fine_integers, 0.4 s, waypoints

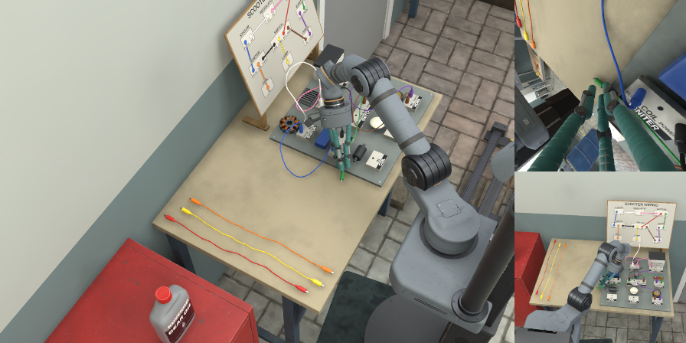R 453 -170 25, -42 46 -78, 84 -14 -53, 18. Base. Camera 2 911 1653, 34 -46 -82, -85 -52 -6
45307,-16971,2524,-19774,-14888,846,1784,0,0,0

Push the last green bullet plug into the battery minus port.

45163,-16502,1761,-19725,-14905,868,1783,-1,-5,-3
